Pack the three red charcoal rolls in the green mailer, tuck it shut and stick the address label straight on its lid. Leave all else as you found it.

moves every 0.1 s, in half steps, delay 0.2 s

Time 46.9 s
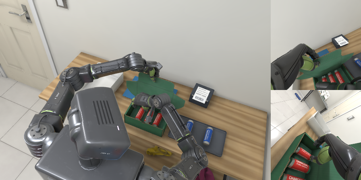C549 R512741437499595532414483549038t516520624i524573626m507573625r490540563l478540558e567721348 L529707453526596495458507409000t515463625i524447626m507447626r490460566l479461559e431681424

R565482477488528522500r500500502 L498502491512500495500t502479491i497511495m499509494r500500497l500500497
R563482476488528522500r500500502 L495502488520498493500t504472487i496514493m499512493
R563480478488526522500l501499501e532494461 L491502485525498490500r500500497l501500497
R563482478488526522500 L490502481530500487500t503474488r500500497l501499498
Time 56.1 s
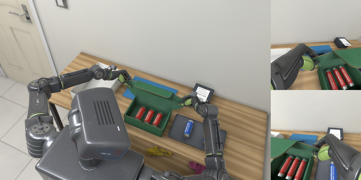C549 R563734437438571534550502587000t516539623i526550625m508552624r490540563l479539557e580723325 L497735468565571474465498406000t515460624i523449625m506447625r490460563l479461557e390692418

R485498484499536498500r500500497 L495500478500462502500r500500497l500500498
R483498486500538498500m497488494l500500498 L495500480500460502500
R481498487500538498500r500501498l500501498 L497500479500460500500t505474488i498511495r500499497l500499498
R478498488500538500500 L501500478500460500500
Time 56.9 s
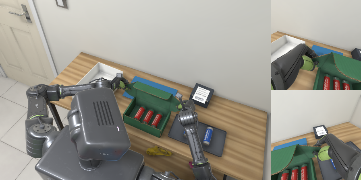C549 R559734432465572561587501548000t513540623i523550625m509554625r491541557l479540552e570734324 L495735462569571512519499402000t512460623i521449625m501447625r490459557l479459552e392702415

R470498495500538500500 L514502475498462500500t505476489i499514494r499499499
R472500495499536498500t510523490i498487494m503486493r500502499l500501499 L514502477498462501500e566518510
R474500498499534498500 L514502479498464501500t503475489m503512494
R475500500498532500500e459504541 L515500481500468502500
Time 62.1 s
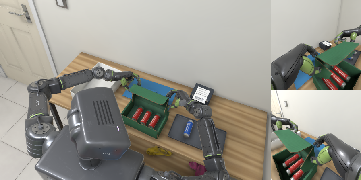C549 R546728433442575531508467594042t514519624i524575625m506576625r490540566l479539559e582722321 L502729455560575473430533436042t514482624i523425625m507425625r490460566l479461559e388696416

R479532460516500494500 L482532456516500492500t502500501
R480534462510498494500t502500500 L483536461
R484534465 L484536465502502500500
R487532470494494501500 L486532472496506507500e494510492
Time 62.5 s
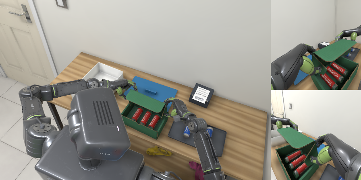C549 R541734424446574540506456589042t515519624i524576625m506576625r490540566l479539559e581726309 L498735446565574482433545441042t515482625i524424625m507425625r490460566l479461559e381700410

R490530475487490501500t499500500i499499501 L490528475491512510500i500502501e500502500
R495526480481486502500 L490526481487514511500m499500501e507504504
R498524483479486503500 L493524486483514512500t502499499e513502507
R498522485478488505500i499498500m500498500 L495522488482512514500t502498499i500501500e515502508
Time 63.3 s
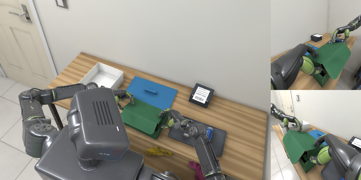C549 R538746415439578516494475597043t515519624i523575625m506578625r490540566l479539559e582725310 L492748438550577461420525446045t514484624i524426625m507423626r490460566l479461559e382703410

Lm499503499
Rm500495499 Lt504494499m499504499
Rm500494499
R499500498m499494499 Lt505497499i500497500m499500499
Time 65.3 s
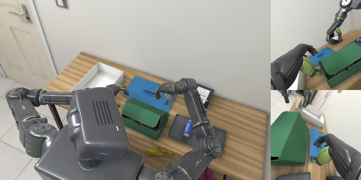C549 R538735445504600505426500567042t515519624i523575625m506575625r490540566l479539559e569703359 L489724429549585520451546426062t516492624i524415625m506415625r490460566l479461559e380701410

R479546526506478475500 L573500448519484498500
R484534515504484483500 L553502460515488499500
R490516506502492490500 L529500476
L509500490504498501500
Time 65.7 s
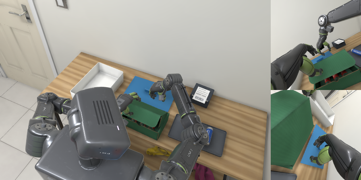C549 R534745454524596512416515552042t515519624i523575625m506575625r490540566l479539559e560702366 L505724418547580538461557428062t516492624i524415625m506415625r490460566l479461559e406715413

L500500498
hold
R500500498 L500498500
R499510496 L501502502
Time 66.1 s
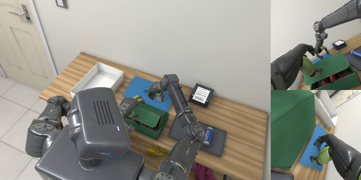C549 R533746455527595513415517550042t515519624i523575625m506575625r490540566l479539559e560702366 L508724417546579541462559429062t516492624i524415625m506415625r490460566l479461559e408716413

R498520493 L504506507
R496530493e499508498 L506508508
R496534493 L506508508
R496532491 L507508506
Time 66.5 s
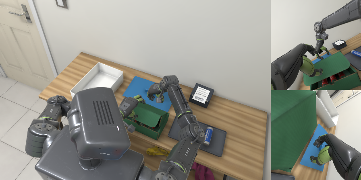C549 R533749454527595513415517550042t515519624i523575625m506575625r490540566l479539559e560704366 L509725418546579541462559429062t516492624i524415625m506415625r490460566l479461559e408716413

R497530489500498500500 L507508506e505496503
R495522488 L509506506
R495514488 L508508508
R496506493 L506512508498498501500
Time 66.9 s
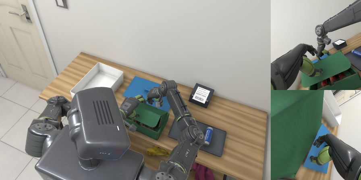C549 R532757453527595513415517550042t515519624i523575625m506575625r490540566l479539559e560707364 L510728420546579541462559429062t516492624i524415625m506415625r490460566l479461559e408716413

L504518507
R499498498 L502522507495500503500
L502524507493500502500t500500501
L504524509493500502500
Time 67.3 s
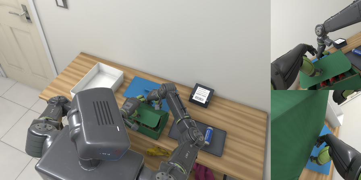C549 R531758452527595513415517550042t515519624i523575625m506575625r490540566l479539559e560708364 L512731422544580540462557428061t515491624i524415625m506415625r490460566l479461559e409717413

L506524510495500503500t499500500
L505522512495500503500t499500500
L505520512493500502500e503494503
Ri501500501 L507514514493500502500
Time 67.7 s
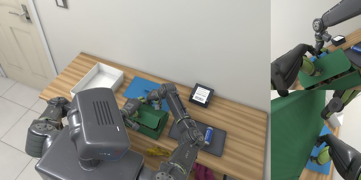C549 R531758452527596513415517550042t515519624i523575625m506575625r490540566l479539559e560708364 L513736424542583536460553425062t516492625i524415625m506415625r490460566l479461559e409718412

L509508515495500503500
L507506514497500503500t499498500
Ri500499500 L506506510498500501500
L501512502500500500500t499496500
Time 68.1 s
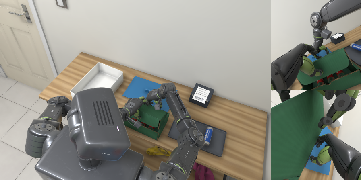C549 R531758452527596513415517550042t515519624i524576626m506575625r490540566l479539559e560708364 L514739427540586531459548422064t515494625i524415625m506415625r490460566l479461559e410716413

L497520495504500499500
L494524490507500498500t499495500
L495524488
L495524488502500499500r500500501
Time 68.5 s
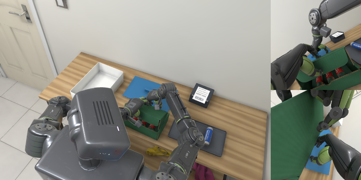C549 R531758452527596513415517550042t515519624i524575626m506575625r490540566l479539559e560708364 L514743427540586532459548423063t515493624i524415625m506415625r490460566l479461559e409718412

L494520490502500499500
L498512493t499496500
Ri500499499
hold
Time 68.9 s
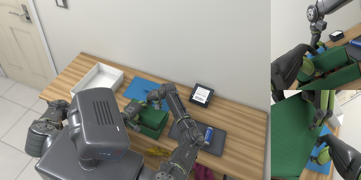C549 R531758452527596513415517550042t515519624i524575626m506575625r490540566l479539559e560708364 L513747425541585533459550423062t515492624i524415625m506415625r490460566l479461559e408721410

hold
L492490484493500502500e501490506
Rt500505499i500498500m500498500r500500499 L485480468486500507500
Rt500510499i500496500m500496500r500500497l500500498 L483482461486500507500t499496500
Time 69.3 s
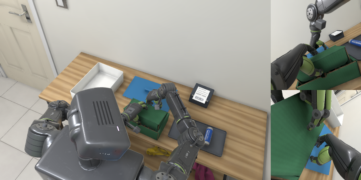C549 R531758452527596513415517550041t515519624i524574625m506575625r490540566l479539559e560708364 L512747424540586531459548422062t515492624i524415625m506415625r490460566l479461559e408720410

Rt501513498i499494500m500494499l501500497 L483494461488500505500t500499500
Rt500496501i500502501m500501501r500500501l500500501 L485510468491500504500t501502500
R502492499m500503501l500500502 L490522475495500503500t501503500
R510468500504504501500t499491501 L492534482497500503500
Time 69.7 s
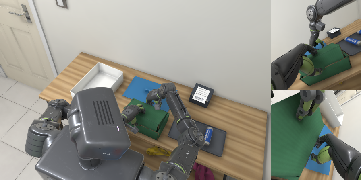C549 R531758452527596513415517550028t516528623i523571625m506571625r490540564l479539558e560708364 L509746416537590524457539419061t514489624i524415625m507412626r490460566l479461559e407720410

R522438503507510504500i500501500 L493536486m500505499e496510491
R535418500511516507500 L495536488e494510492
R544414496516524510500 L496534491m499506499e494510490
R556428497524532512500 L499526494
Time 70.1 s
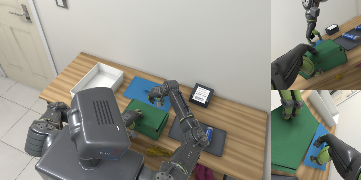C549 R537745452525595517419511558040t515519624i523574626m506574626r490540566l478539560e565705362 L507754413535591523457538418063t515491624i524415625m507412625r490460566l479461559e406723408

R566444500527540515500 L501518496m499505500
R569460503529542517500 L500510498
R568466507531544518500
R568474507531544516500 L496492501501508506500m500504501
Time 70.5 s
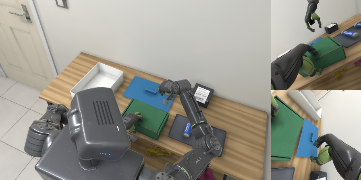C549 R549734453521594528436491577040t515519624i523574626m506574626r490540566l478539560e575706351 L507757413536590523457538418062t515492624i524415625m506414625r490460566l479461559e406725407

R567478504531544516500 L493474502501518513500
R565482502531542516500 L491452510504530517500
R564488499529542515500 L487442518507538522500m501498500e477422544
R561496496529544515500 L486452532508544525500e473410541
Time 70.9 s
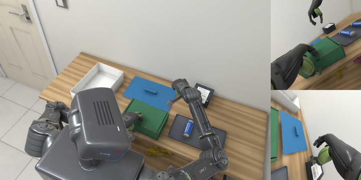C549 R564729454520589542466466588040t515519624i523574626m506574626r490540566l478539560e580711341 L506753414531593521444536425060t515492624i524415625m506418626r490460566l479461559e403718410

R559502494531544516500 L487468544508546527500m500497500
R556508491531544516500 L487478552508546527500
R556514491531544516500 L487484554509546529500
R554520491531542516500 L486486556509546529500
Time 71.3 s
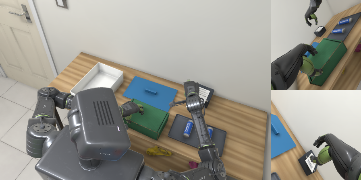C549 R578729453525581554500445583040t515519624i523574626m506574626r490540566l478539560e576723334 L503746423519596520417526451062t515492624i524415625m506415625r490460566l479461559e398700418

R552528490527540515500 L487486554508546527500
R544544496522534512500 L487486554508546527500e515420516
R533556502517524508500 L487486554510548527500
R519562507509512504500 L487486554509548529500
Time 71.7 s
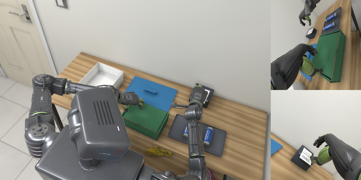C549 R591737452533572561531430565040t515519624i523574626m506574626r490540566l478539560e563736332 L499743437504597524401507488062t515492624i524415625m506415625r490460566l479461559e398683422

R508556508 L487488552509546529500
R501532504 L488486550510546527500
L486488548508546527500
R499498498 L488488542506544524500
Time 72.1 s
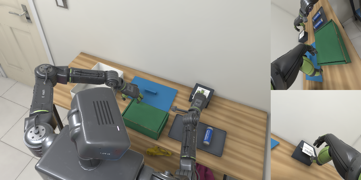C549 R593747453534571562534429562040t515519624i523574626m506574626r490540566l478539560e555740334 L497741449494595531402488517062t515492624i524415625m506415625r490460566l479461559e405674424

L489490536507538522500
L491494527506528516500
L495496519506518510500
L496498507503508505500
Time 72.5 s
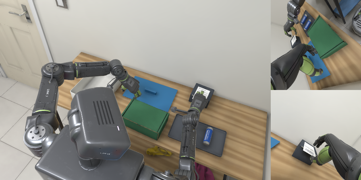C549 R593747453534571562534429562040t515519624i523574626m506574626r490540566l478539560e554740334 L495739458488592538413472541062t515492624i524415625m506415625r490460566l479461559e412674425

hold
hold
hold
hold
hold
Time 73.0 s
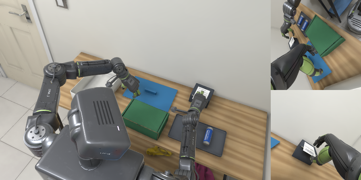C549 R593747453534571562534429562040t515519624i523574626m506574626r490540566l478539560e554740334 L494739459488591540416470544062t515492624i524415625m506415625r490460566l479461559e413674425

R502506500500502500500t500505500i500494500m500494500
R503516503
R506522508i500494500m500494500
R509524513t500504500i500494499m500494499
R511520515i500494500m500494500
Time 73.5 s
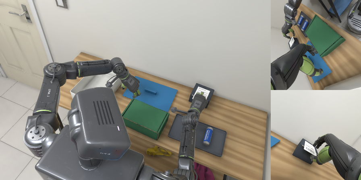C549 R595751455535571562535429562029t515524624i523568626m506568626r490540566l478539560e552741335 L494739459488591540416470544062t515492624i524415625m506415625r490460566l479461559e413674425

R509514515t500504500i500495500m500495500
R507508514t500504500i500495500m500495500
R505502512t500504500i500494500m500495500
R506496510t500504500i500495500m500495500
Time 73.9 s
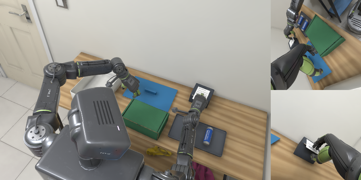C549 R597755458535571561535429562019t515528624i524562626m506562625r490540566l478539560e551739340 L494739459488591540416469544062t515492624i524415625m506415625r490460566l479461559e413674425

R505494505t500504500i500495500m500495500
R503492505t500504500i500494500m500495500
R501494502t500504500i500494500m500495500
R502492500t500505500m500495500
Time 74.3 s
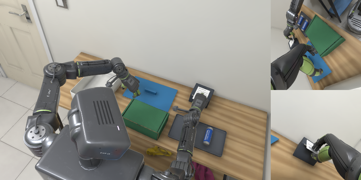C549 R598754460535571562535429562008t515532624i524555626m506556626r490540566l478539560e551737342 L494739459488591540416470544062t515492624i524415625m506415625r490460566l479461559e413674425

R500492498t500503500i500498500
Rt500504499i499497499m500499499
Rt500507498i499495498m500498498r500500497l501500497
hold
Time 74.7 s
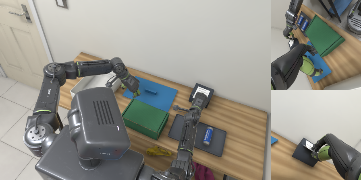C549 R598753461535571562535429562003t515535625i524552626m506552626r490540566l478539560e551737343 L494739459488591540416470544062t515492624i524415625m506415625r490460566l479461559e413674425

R500494498t500507498i499494498m500495498r500500497
R500482498r500500497l500500498
R500466500l500500498
R501448502i498494498r500500497l500500498
